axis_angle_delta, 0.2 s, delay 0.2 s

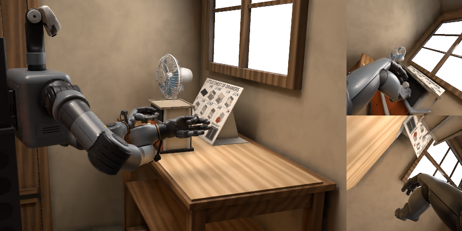R 518 -357 935, 52 -85 12, 83 53 15, 50, tips 17 14 124, 27 80 125, 6 80 125, -13 40 67. L 526 -11 924, 96 -28 -1, -27 -92 -29, 24, tips 17 -27 124, 25 -67 125, 6 -67 125, -13 -40 66. Base. Camera -305 -1362 1262, 55 80 -21, 82 -57 1

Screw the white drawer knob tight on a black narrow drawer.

right position: 0.0 0.0 0.0; gripper: 5.0; thumb: 0.0 0.0 0.0; index: 0.0 0.0 0.0; middle: 0.0 0.0 0.0; ring: 0.0 0.0 0.0
left position: 0.4 0.0 0.0; rotation: -0.96 0.21 0.19 1.9; gripper: 2.3; thumb: 0.0 -0.1 0.0; index: 0.0 0.0 0.0; middle: 0.0 0.1 0.0; ring: 0.0 0.0 -0.1
base: 0.0 0.0 0.0
